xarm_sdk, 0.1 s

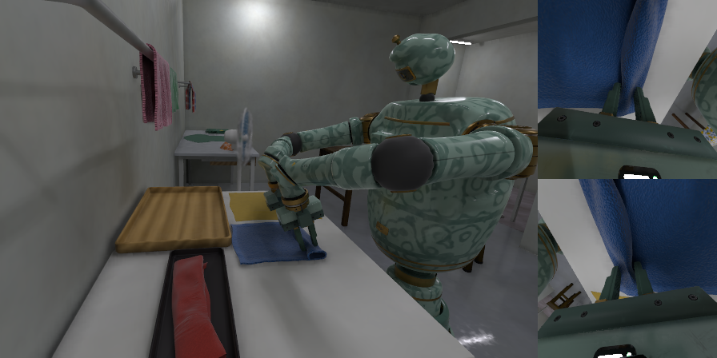R 420 -80 24, -34 2 -94, 94 0 -34, 25. L 415 53 25, -34 -2 -94, -94 -1 34, 25. Base. Camera 693 702 386, -23 -94 -26, -97 22 6
right.set_servo_cartesian([419.5, -80.2, 24.3, -160.3, -1.1, 89.9])
right.set_gripper_position(190)
left.set_servo_cartesian([415.2, 53.4, 24.5, 160.0, -0.8, -89.0])
left.set_gripper_position(191)
base.move(0.0, 0.0, 0.0)

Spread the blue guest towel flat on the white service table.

right.set_servo_cartesian([423.9, -80.4, 24.5, -162.7, -0.8, 89.9])
left.set_servo_cartesian([419.8, 54.0, 25.1, 162.2, -0.4, -89.0])
base.move(0.0, -0.1, 0.0)
